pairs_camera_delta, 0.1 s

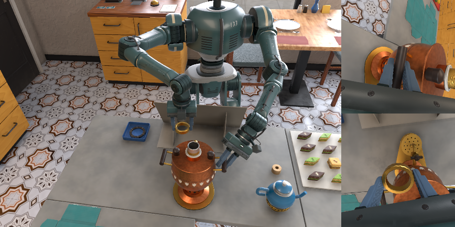R 47 55 1093, 5 76 65, 100 -1 -6, 59. L 195 199 1029, -59 80 11, -79 -55 -27, 18. Base. Camera 1024, -5 -76 -64

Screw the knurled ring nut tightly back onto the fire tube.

R: position x=+28 y=-8 z=-50 rotation rx=+0.1 ry=+0.8 rz=+0.6 grip=-10 | L: position x=+0 y=+2 z=+3 rotation rx=+0.0 ry=+0.3 rz=+0.1 grip=-18 | base forward=+0 left=+0 turn_left=+0.0
